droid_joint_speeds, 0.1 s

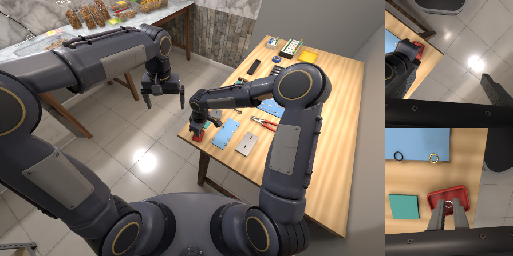R joints -11 49 20 96 -42 54 -7, 455 -22 27, 0 0 -100, -89 46 0, 13. L joints -26 20 -1 89 -18 80 30, 433 106 248, 0 0 -100, 0 100 0, 110. Torso joints 457. Camera 45 2 660, 57 1 -82, 2 -100 0

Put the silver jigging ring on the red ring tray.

[0.00, 0.06, -0.04, 0.01, -0.04, -0.07, 0.03, 0.93, 0.00, 0.00, 0.00, 0.00, 0.00, 0.00, 0.00, 0.00, 0.000]
